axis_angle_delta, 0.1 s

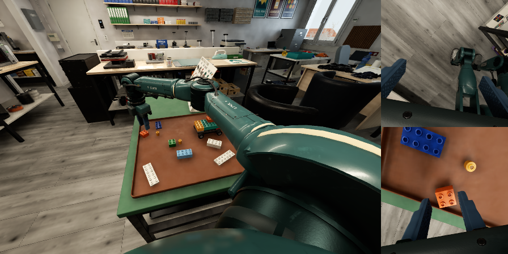R 615 -248 923, 0 -1 -100, -99 -10 0, 40. L 272 332 1023, 1 0 -100, 1 -100 0, 110. Base. Head -44 37. Camera 92 -60 1297, 57 -55 -60, -69 -72 0

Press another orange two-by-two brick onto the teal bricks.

right position: 0.5 0.6 -0.1; rotation: -0.43 -0.11 0.89 0.5
left position: 0.0 0.0 0.0
base: 0.0 0.0 0.0
